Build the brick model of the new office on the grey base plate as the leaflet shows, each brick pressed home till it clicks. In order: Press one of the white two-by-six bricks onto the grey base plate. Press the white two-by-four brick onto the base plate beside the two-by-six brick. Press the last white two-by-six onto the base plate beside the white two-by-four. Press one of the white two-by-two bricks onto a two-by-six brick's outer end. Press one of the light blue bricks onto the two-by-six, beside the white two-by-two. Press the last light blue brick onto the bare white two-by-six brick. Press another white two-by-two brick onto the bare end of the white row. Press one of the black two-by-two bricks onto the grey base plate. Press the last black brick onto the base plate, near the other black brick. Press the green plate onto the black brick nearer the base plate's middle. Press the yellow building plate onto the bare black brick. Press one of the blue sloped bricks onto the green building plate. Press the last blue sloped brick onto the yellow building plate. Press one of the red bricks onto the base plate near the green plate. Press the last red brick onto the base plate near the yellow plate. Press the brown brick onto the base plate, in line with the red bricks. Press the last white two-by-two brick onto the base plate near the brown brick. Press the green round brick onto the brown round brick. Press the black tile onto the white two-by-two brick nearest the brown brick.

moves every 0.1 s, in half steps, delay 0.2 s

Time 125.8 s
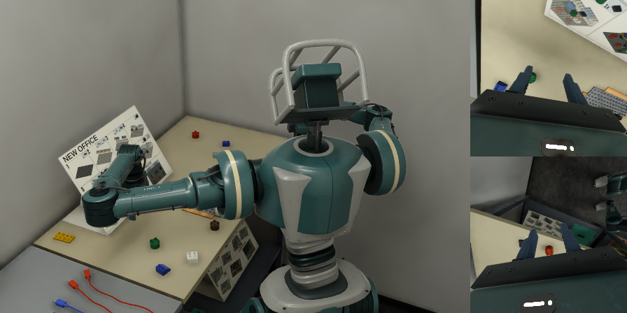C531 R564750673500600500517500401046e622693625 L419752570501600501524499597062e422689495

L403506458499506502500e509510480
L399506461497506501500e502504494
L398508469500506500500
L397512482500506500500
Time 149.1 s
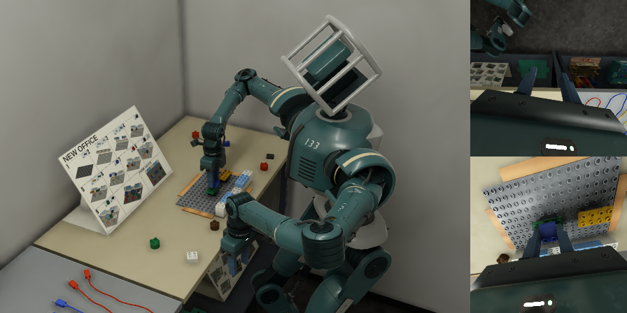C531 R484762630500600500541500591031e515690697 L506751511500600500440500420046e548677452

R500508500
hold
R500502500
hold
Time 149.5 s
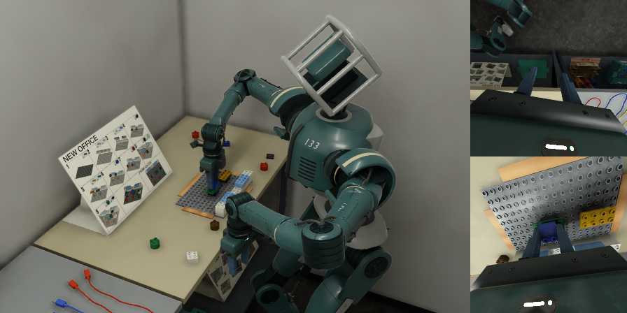C531 R484763630500600500542500591031e514691696 L506751511500600500440500420046e548677452

hold
R497500501
hold
hold
R498500499
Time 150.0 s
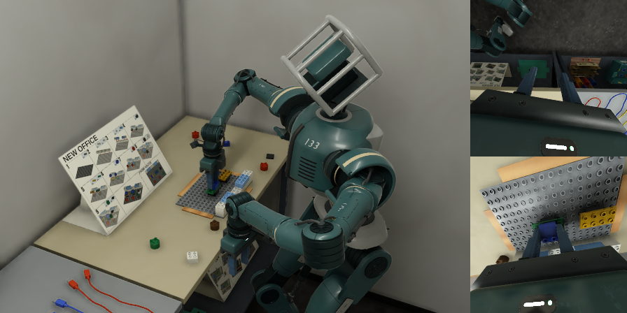C531 R483763630500600500542500591031e514691696 L506751511500600500440500420046e548677452

R498502499
hold
R500504500
R500506500
R500508500
R500512500
R500514500
R500514500
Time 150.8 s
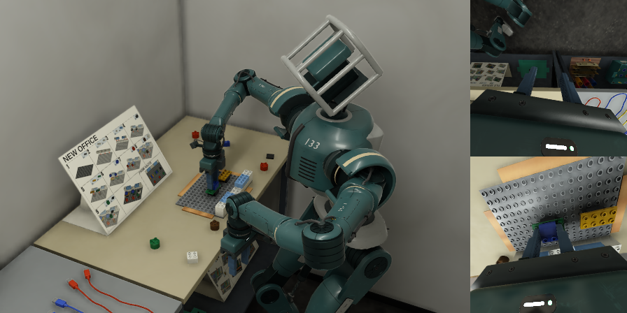C531 R483764630500600500542500591031e514691696 L506751511500600500440500420046e548677452

R500512500
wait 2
R500508500
R500504500500500500515
R500502500
hold
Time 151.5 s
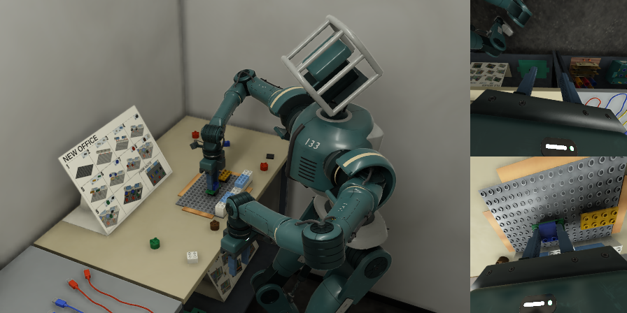C531 R483764630500600500542500591034e514691696 L506751511500600500440500420046e548677452

hold
R500496500
R500476500
R498456506500502500500
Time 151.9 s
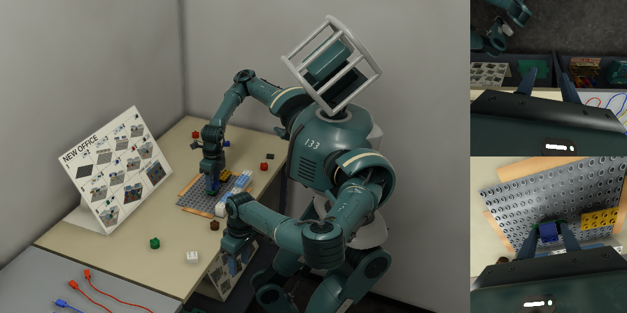C531 R483764630500600500542500591046e514691696 L506751511500600500440500420046e548677452

R495456533500510500500
R491464561500518500500
R489474587500528500500
R489482602502534501500
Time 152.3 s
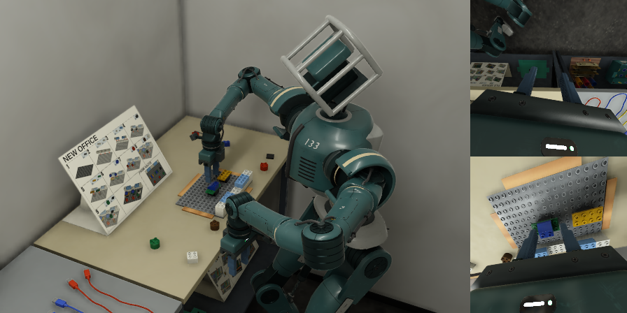C531 R482755637500600500548500588046e522688700 L506751511500600500440500420046e548677452

R492488610503536499500e582490522 Le500498500
R496492610501536498500e576496515
R500496611500538500500
R505500609502536501500
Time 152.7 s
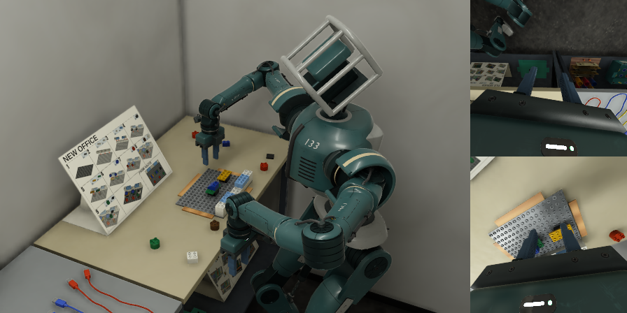C531 R480752660500600500570500571046e540685705 L506751511500600500440500420046e548677452

R510502609502536501500
R514504608502536501500e550498500
R520508609502538501500
R526510607500538500500
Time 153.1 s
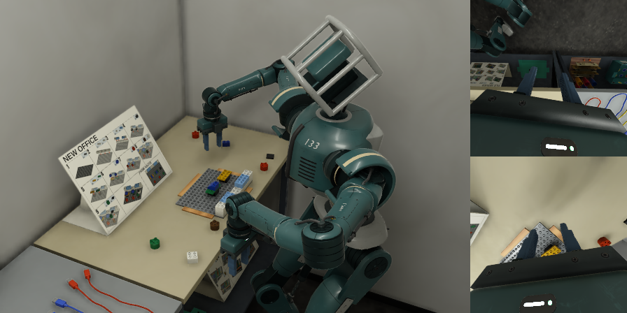C531 R482753684500600500587500549046e553683705 L506751511500600500440500420046e548677452

R529514604501536498500
R531518600503534499500e528500497
R533528595502534501500e523504497
R533534584502532501500e516506498
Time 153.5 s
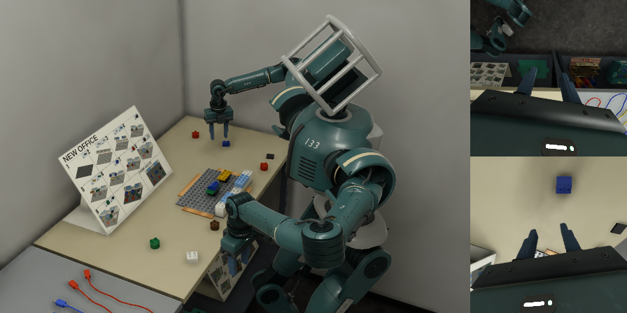C531 R489756707500600500597500523046e561682705 L506751511500600500440500420046e548677452

R525536559502520501500
R513532532500510500500
R503520512
R499506502
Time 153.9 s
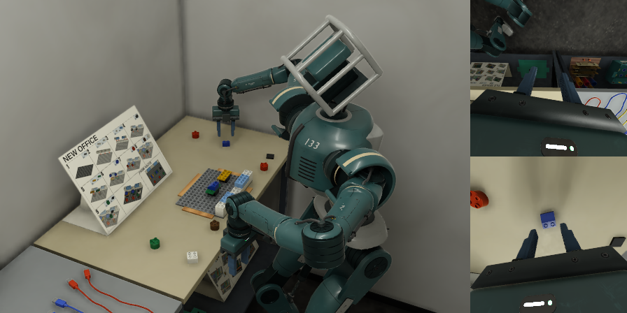C531 R494764721500600500600500506046e562683704 L506751511500600500440500420046e548677452

hold
hold
R500518500
R498534499
R498536499
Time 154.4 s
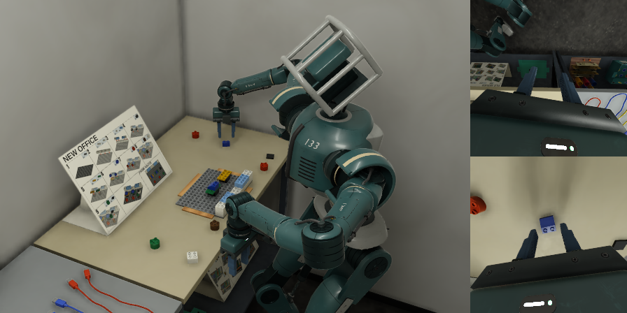C531 R494765721500600500600500506046e562684705 L506751511500600500440500420046e548677452

R500526500502500501500
R500514500
hold
hold
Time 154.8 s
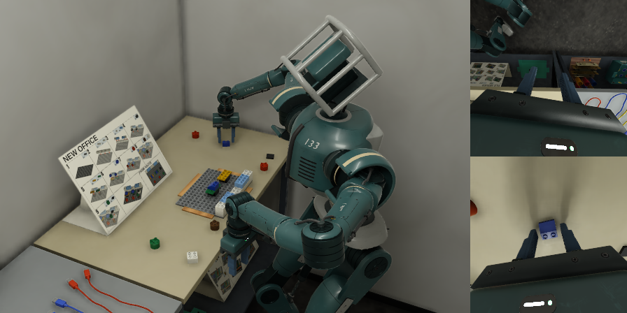C531 R494772721500600500600500506046e559684705 L506751511500600500440500420046e548677452

R500500500500500500460
R500500500500500500460
R500500500500500500460
R500500500500500500467
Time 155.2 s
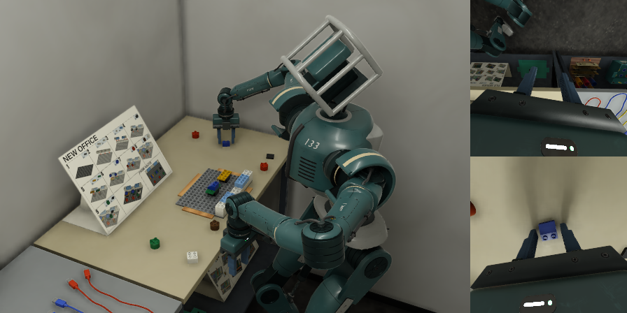C531 R494772721500600500600500506038e559684705 L506751511500600500440500420046e548677452

hold
hold
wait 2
R501476494500498500500e509502499
R498452484500492500500e523498497
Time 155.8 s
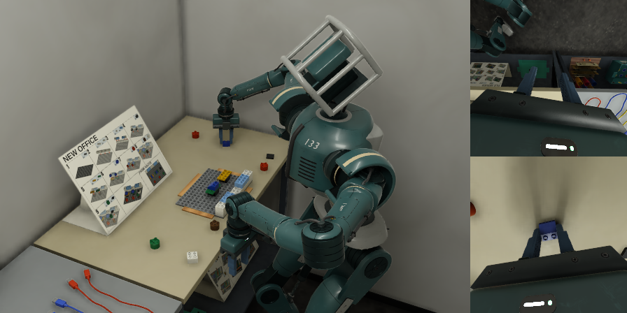C531 R494772721500600500600500506031e559684705 L506751511500600500440500420046e548677452

R499444462500480500500
R499450441498472499500
R500460428498468499500
R500470424498466499500
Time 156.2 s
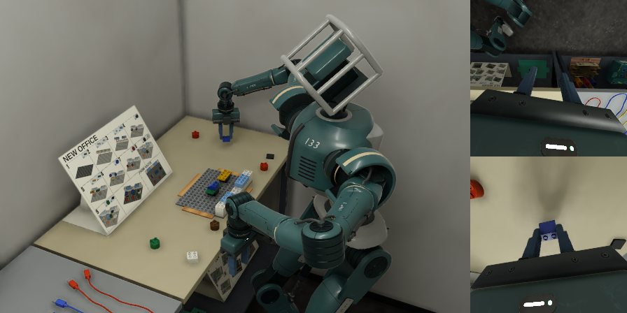C531 R493761713500600500598500519031e564682704 L506751511500600500440500420046e548677452

R499478421498464499500e507498499
R499484421498464499500e500502500
R499488421500466500500e491502501
R499492421500466500500e484500502
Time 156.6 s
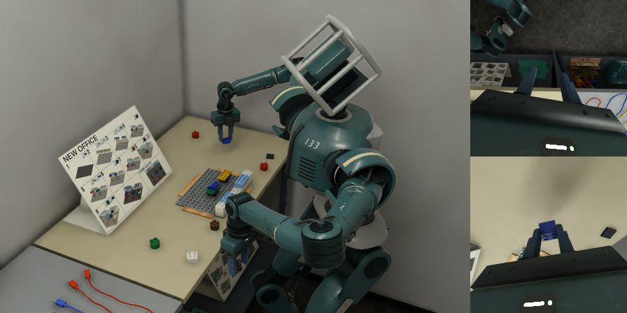C531 R494755696500600500589500545031e566681704 L506751511500600500440500420046e548677452

R500496419498464499500e483504504
R500498419498466499500
R500500419498466499500
R499502421500464500500
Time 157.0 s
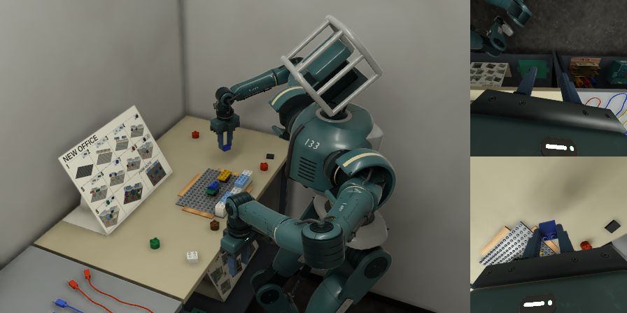C531 R494754679500600500575500567031e562681704 L506751511500600500440500420046e548677452

R499508421500466500500
R499512421498466499500
R500516430498468499500
R499522441500474500500
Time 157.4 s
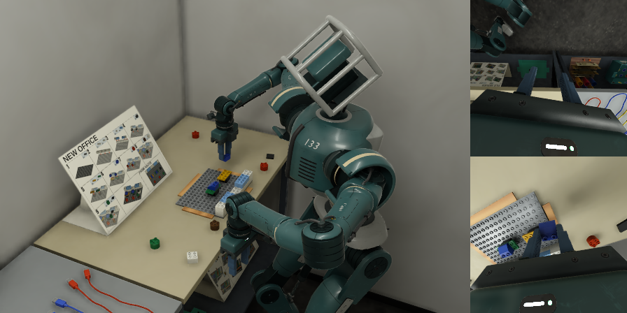C531 R494756661500600500554500584031e551682705 L506751511500600500440500420046e548677452

R502528460500484500500
R502528479
R501518494498498499500
hold
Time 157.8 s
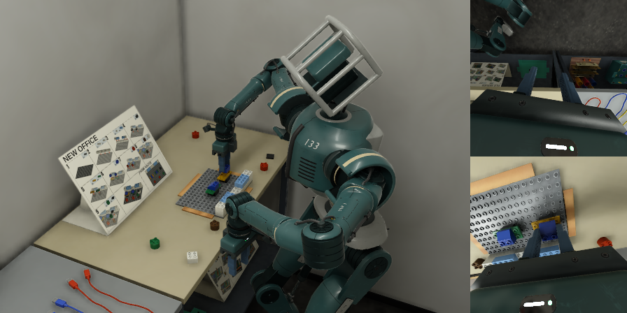C531 R494761652500600501542499591031e541683705 L506751511500600500440500420046e548677452

hold
R500500500
hold
R498502499
R498504499499498502500
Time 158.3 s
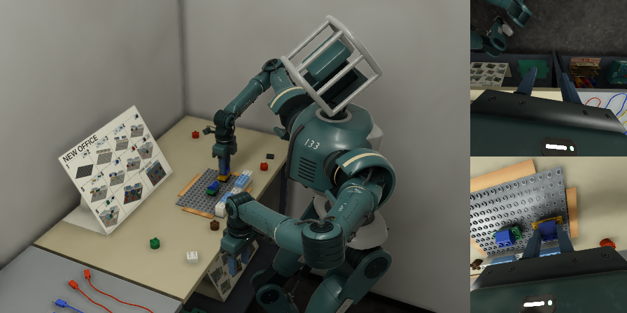C531 R494762652500600500542500591031e541683705 L506751511500600500440500420046e548677452

R498508499
R500508500
R500508500
hold
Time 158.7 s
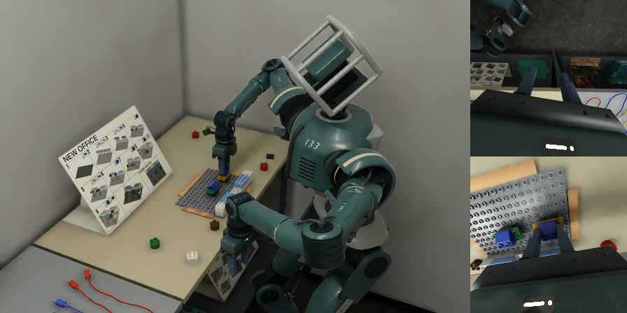C531 R493763652500600500541500591031e541683705 L506751511500600500440500420046e548677452

hold
R503504499
R503500497
hold
R503502499
hold
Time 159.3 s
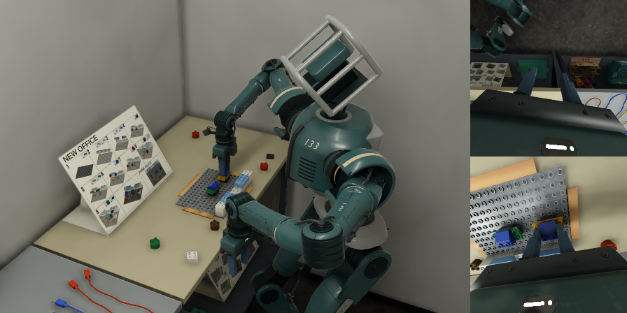C531 R494763652500600500541500591031e541683705 L506751511500600500440500420046e548677452

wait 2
R501504498
R501506498
R500510500
R500512500
R500514500
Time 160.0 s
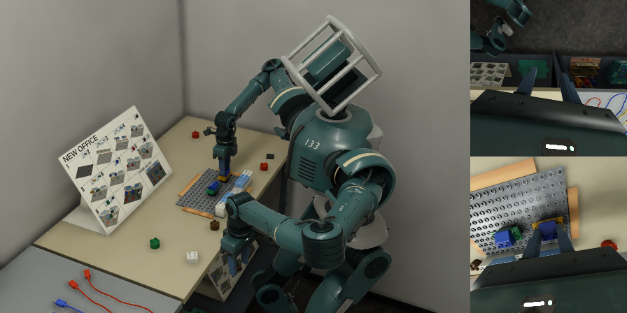C531 R494763652499600500542500591031e541683705 L506751511500600500440500420046e548677452

R501514498
hold
hold
R500508500
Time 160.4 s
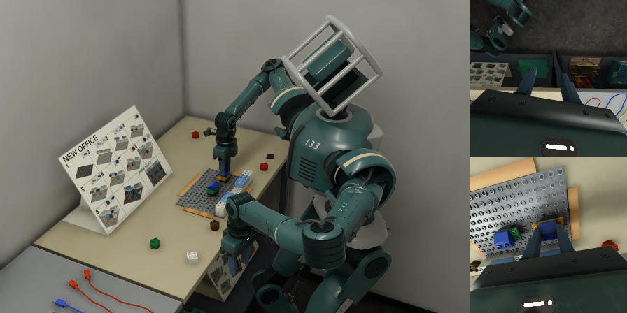C531 R494764651499600501542500591031e540683705 L506751511500600500440500420046e548677452

R500504500499500497515
hold
R500502500
hold
R498496499e504506502
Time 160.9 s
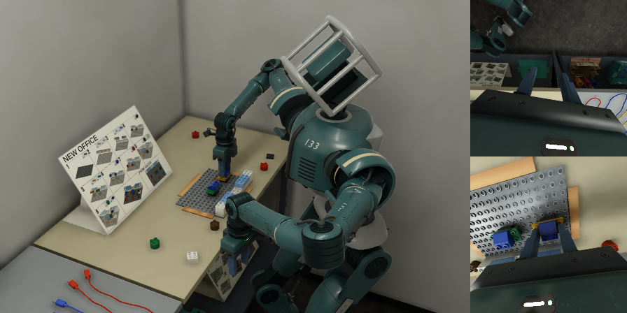C531 R494764651500600500542500591045e540683705 L506751511500600500440500420046e548677452

R496480505499502502500
R493462517500506500500
R483456545500516500500
R470462574500528500500
